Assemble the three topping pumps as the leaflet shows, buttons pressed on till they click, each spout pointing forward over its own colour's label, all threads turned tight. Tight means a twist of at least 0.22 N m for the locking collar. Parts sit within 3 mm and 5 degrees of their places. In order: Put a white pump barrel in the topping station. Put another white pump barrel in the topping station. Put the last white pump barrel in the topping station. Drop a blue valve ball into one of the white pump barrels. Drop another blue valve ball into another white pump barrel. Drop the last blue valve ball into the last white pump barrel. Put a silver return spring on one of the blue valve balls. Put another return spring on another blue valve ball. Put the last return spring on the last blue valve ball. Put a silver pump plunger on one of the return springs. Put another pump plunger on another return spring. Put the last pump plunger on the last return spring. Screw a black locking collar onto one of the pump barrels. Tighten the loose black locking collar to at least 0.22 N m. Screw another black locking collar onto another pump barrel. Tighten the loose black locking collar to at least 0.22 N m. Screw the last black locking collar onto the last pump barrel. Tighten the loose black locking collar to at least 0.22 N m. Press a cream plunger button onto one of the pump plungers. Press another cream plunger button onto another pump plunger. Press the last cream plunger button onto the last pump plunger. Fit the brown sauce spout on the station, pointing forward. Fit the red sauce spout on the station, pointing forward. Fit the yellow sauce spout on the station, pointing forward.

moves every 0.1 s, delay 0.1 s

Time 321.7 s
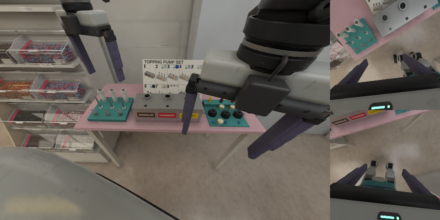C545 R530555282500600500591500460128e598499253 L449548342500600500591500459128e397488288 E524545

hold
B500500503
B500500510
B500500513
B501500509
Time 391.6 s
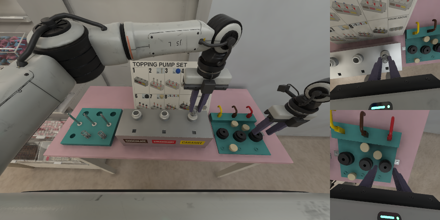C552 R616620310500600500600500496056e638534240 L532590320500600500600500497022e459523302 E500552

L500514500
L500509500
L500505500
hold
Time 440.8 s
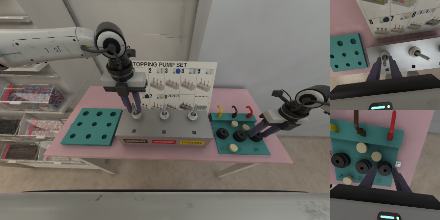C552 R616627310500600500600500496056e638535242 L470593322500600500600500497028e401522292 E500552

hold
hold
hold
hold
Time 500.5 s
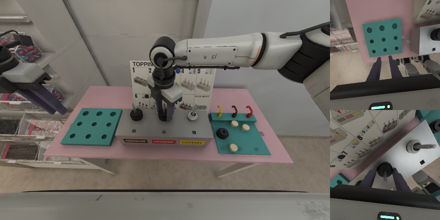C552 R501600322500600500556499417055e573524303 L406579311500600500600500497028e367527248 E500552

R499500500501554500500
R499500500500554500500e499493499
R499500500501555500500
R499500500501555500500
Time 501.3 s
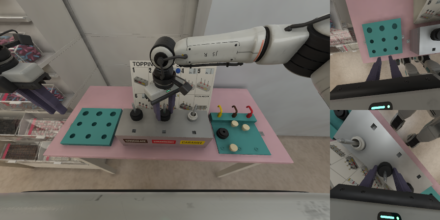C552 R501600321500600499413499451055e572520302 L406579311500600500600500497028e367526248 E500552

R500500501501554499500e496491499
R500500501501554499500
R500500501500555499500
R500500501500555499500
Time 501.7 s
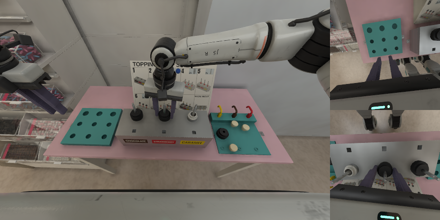C552 R501600322499600500405499531055e572518302 L406579311500600500600500497028e367527248 E500552

R500500500500554499500
R500500500500542499500e495490498
R500500500500520499500
hold
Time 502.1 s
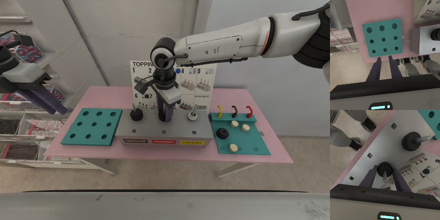C552 R501600321499600500453500588055e571514301 L406580311500600500600500497028e367527248 E500552

hold
R500500500499500500510
R500500500499500500508
hold
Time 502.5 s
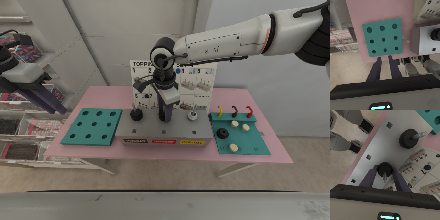C552 R501600322499600500456500590056e571514301 L406579311500600500600500497028e367527248 E500552

R500500500500500499500
R500500500500496499500
R500500500500478500500
R500500500499458500500
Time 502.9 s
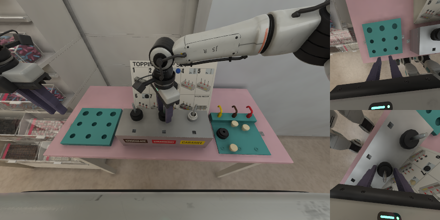C552 R501600322500600500450500587063e570514301 L406579311500600500600500497028e367527248 E500552

R501500500500448500500
R500500500500446500500
R500501500500447500500
R500500500500447500500
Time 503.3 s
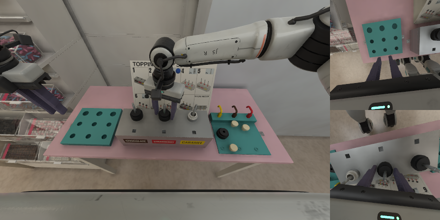C552 R501600322500600500404500527063e572517302 L406579311500600500600500497028e367527248 E500552

R500500500500447500500
R500500500500447500500
R500500500500447500500
R500500500499446500500
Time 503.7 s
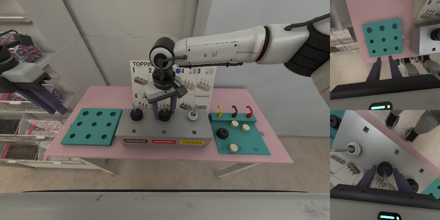C552 R501600322500600500414500450063e572520302 L406579311500600500600500497028e367527248 E500552

R500500500499446500500
R500500500500447500500e501502500
R500500500500447500500
R500500500500447500500
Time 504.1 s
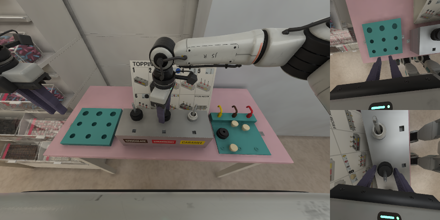C552 R501600322500600500477500403063e573522303 L406579311500600500600500497028e367526248 E500552

R500500500500447500500
R500500500500447500500
R500500500499447500500
R500500500499447500500
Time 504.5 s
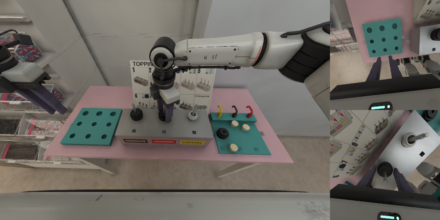C552 R501600322500600500555500416063e573524303 L406579311500600500600500497028e367526248 E500552

R500501500500447500500
R500500500500450500500e500500500
R500500500500469500500
R500500500500489500500
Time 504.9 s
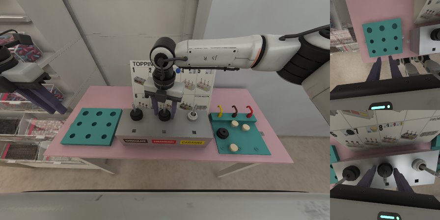C552 R501600322500600500597500476063e573526303 L406579311500600500600500497028e367526248 E500552

R500500500
hold
R500500500500501500485
R500500500
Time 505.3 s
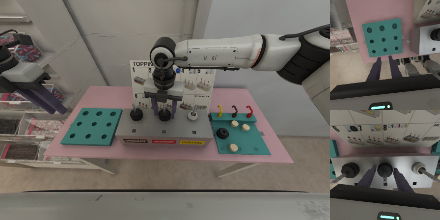C552 R501600322500600500598500480063e573526303 L406579311500600500600500497028e367526248 E500552

hold
hold
hold
hold
R499500500500503500500
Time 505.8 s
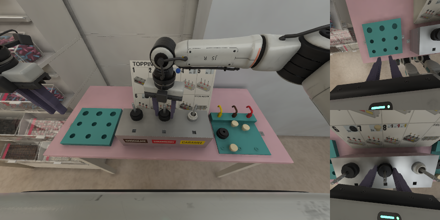C552 R501600322500600500598500479055e573526303 L406579311500600500600500497028e367526248 E500552

R499500500500522500490
R500500500500543500500
R500500500500552500500
R500500500500554500500
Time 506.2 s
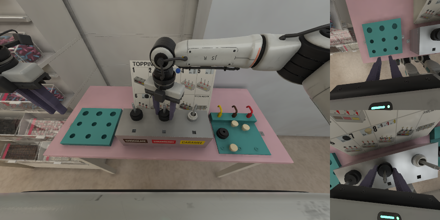C552 R501600322500600500586500449055e573525303 L406579311500600500600500497028e367526248 E500552

R499500500500554500500
R499500500500554500500
R499500500500554500500e499491499
R500500500500554500500
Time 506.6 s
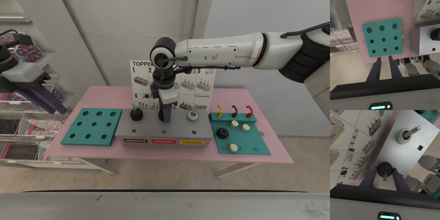C552 R501600322500600500521500402055e573524303 L406579311500600500600500497028e367526248 E500552

R500500500500553500500
R500500500500553499500
R499500500500554499500
R500500500501554500500
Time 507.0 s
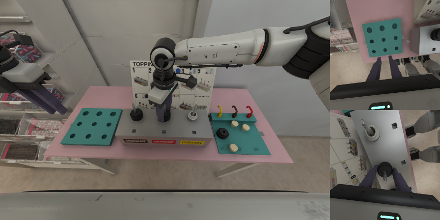C552 R501600321500600499443500417055e573522303 L406579311500600500600500497028e367527248 E500552

R500500500501554500500
R500500500500554500500
R500500500500554499500
R500500500500553499500
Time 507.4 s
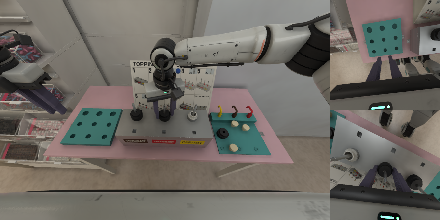C552 R501600322500600500401500485055e573520302 L406579311500600500600500497028e367527248 E500552

R500500500500553499500e495492499
R500500500500554499500
R500500500500554499500
R500500500500550499500
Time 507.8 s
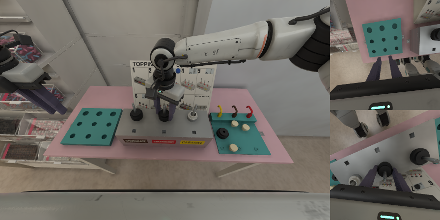C552 R501600322500600500422500562055e572517302 L406579311500600500600500497028e367527248 E500552

R500500500500531500500
R500500500500511500500
hold
hold
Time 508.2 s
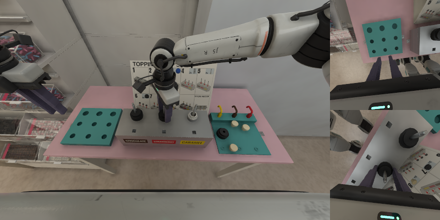C552 R501601322500600500458500591055e571515301 L406579311500600500600500497028e367527248 E500552

R500500500500511500500
R500500500500521500500
R500500500500525500500
R500500500500524500500
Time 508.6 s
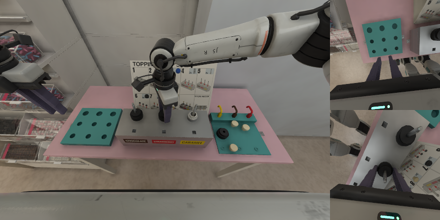C552 R501601321500600500470500595055e571514301 L406579311500600500600500497028e367527248 E500552

R500500500499516500500
hold
hold
hold
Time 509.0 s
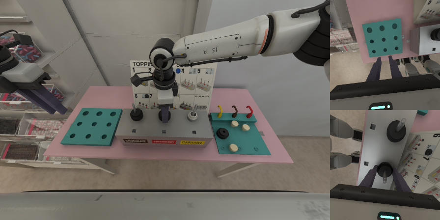C552 R501601321500600500492500600055e570514301 L406579311500600500600500497028e367527248 E500552

hold
R501500500
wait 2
R501500500500501499510
R501500500500501499508
hold
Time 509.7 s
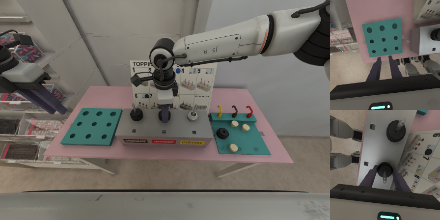C552 R501601321500600500492500600055e571514301 L406579311500600500600500497028e367527248 E500552

hold
hold
hold
R500496500e500496499
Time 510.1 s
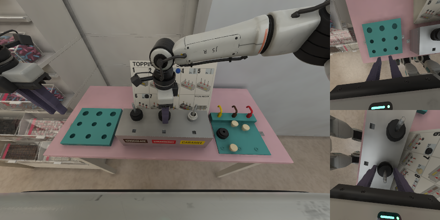C552 R501601322500600500493500600063e570514301 L406579311500600500600500497028e367527248 E500552

R500489500e501490497
R500488500e500493498
Re501497499
hold
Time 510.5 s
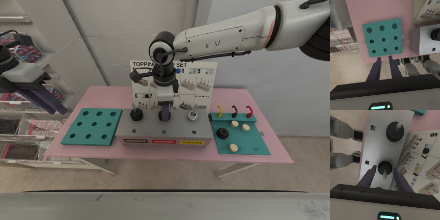C552 R501597322500600500493500600063e570511300 L406579311500600500600500497028e367527248 E500552

hold
hold
R500486500500500500493
R500472500
R500461500
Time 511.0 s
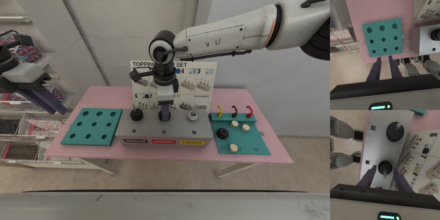C552 R501595321500600500493500600063e571510300 L406580311500600500600500497028e367527248 E500552

R501457499500497500500
R508464499500484500500
R518476499499469500500
R530488497499462500500
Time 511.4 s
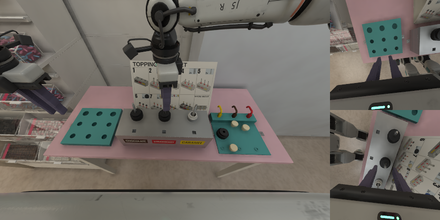C552 R503578321500600500483500598056e573503297 L406580311500600500600500497028e367527248 E500552

R539495496500459500500
R544499495500458500500
R546501495500458499500
R546502495500458499500
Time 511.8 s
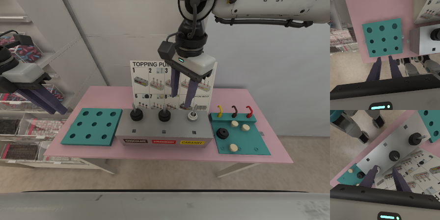C552 R518574320499600500429499571056e589506294 L406580311500600500600500497028e367527248 E500552

R545502495499459499500
R544506496499459499500
R541510496499458500500
R539517496500458500500e529515480
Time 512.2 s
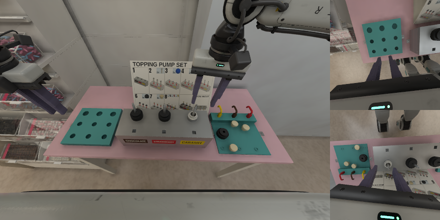C552 R538576318500600500401500516056e606512286 L406580311500600500600500497028e367527248 E500552

R536522496500458500500
R534528496500458499500
R532532497500458499500
R530534497500458500500
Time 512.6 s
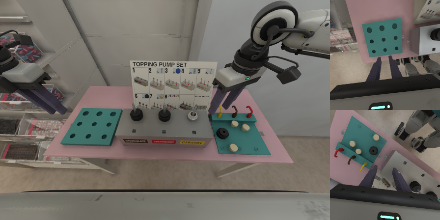C552 R555585316500600500412500453056e619520277 L406579311500600500600500497028e367527248 E500552

R529535497500458500500
R527536497500458499500e514513482
R525537497500459499500
R522538498500459500500
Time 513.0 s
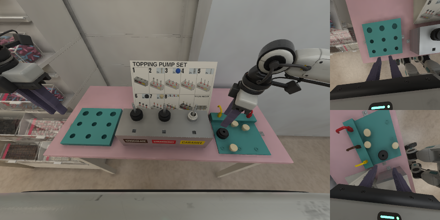C552 R567601314500600500457500410056e627528269 L406579311500600500600500497028e367526248 E500552

R518539498500460500500
R511532499500468500500
R505523500500477500500
R502512500500488500500
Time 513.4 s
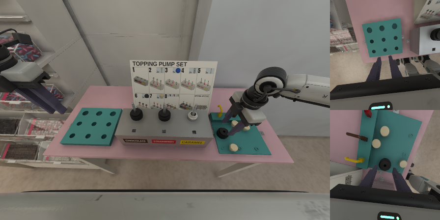C552 R575616314500600500512500401056e629533264 L406579311500600500600500497028e367526248 E500552

hold
hold
hold
hold
R500507500
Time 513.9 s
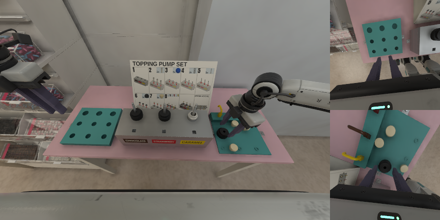C552 R576619313500600500523500403056e630534264 L406579311500600500600500497028e367526248 E500552

R500515500
R500517500
R500513500
R500507500
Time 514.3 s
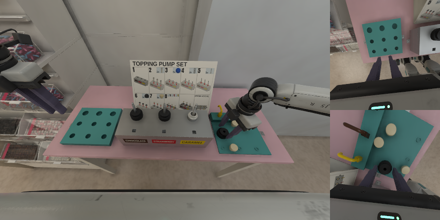C552 R576624313500600500522500403056e629536265 L406579311500600500600500497028e367526248 E500552

hold
hold
R500500500500500500479
hold
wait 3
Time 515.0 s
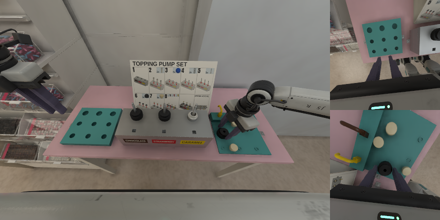C552 R576626314500600500522500403056e629537265 L406579311500600500600500497028e367526248 E500552

hold
hold
R500500500500500500492
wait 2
R500487500e501492499
R499472500500497500500
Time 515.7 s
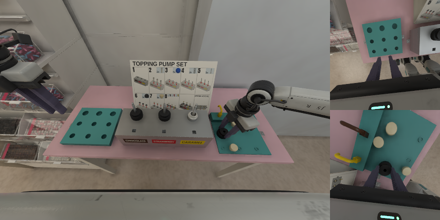C552 R576626313500600500522500403041e629537265 L406579311500600500600500497028e367526248 E500552

R496460500500484499500
R491454501500471499500
R485452503499465500500
R481453503499463500500
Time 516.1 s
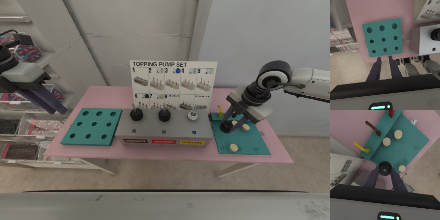C552 R573608314500600501550501414041e629531265 L406579311500600500600500497028e367526248 E500552

R476455504500463500500
R473456504500463500500e484481520
R470458505499463500500e481479522
R467461506499463500500e478480523
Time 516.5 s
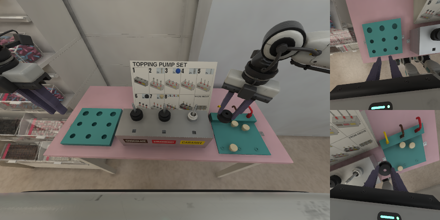C552 R562588316500600500589500454041e624525271 L406580311500600500600500497028e367527248 E500552

R465464506500463500500e474482524
R463466506500463500500e471482524
R459473506500462500500
R457483507500462500500
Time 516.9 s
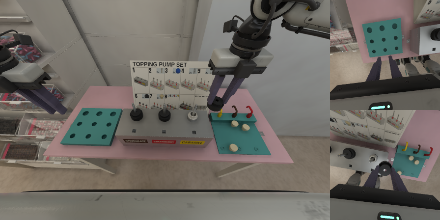C552 R546572318500600500600500510041e613516282 L406579311500600500600500497028e367527248 E500552

R465500505500465500500
R476515504500470501500
R488523502501482501500
R497524501
